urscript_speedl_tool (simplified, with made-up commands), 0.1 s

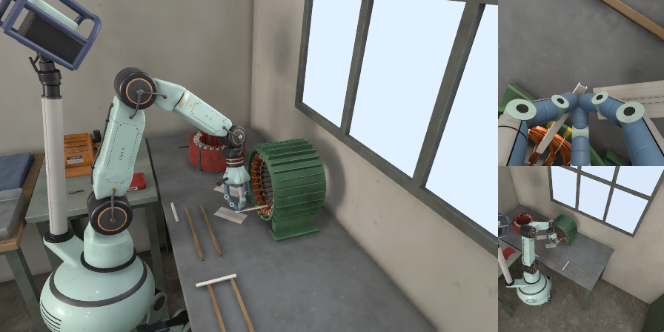R -17 726 984, 11 96 -26, -33 29 90, 0, tips 0 -12 145, 6 2 145, -5 2 146. Base. Camera 810, 1 50 87, 100 -2 0

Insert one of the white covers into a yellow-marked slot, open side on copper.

speedl(in_tool([-0.062, 0.000, 0.005, 0.00, 0.00, 0.00]), a=5)
rq_move(255)
set_thumb([0.000, 0.000, 0.000])
set_index([0.000, 0.000, 0.000])
set_middle([0.000, 0.000, 0.000])
set_base([0.000, 0.000, 0.00])
